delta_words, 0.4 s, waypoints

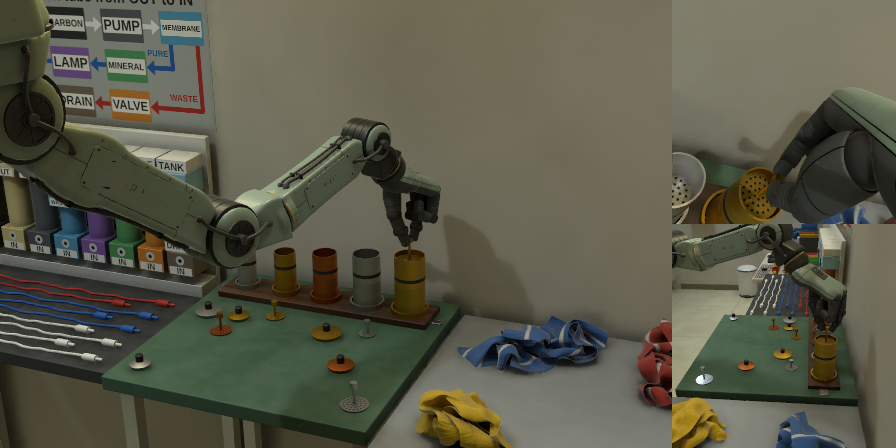R 114 721 1810, 3 100 4, 70 -5 71, 0, tips 20 45 148, 22 71 150, 8 53 76, -13 51 68. Base. Camera 895, -1 36 93, 100 4 0

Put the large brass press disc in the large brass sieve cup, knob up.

R left 1 down 26 near 2 tipaway 2 tipright 1 open 1t503510497i502490497m500501500r500501500 B500500500
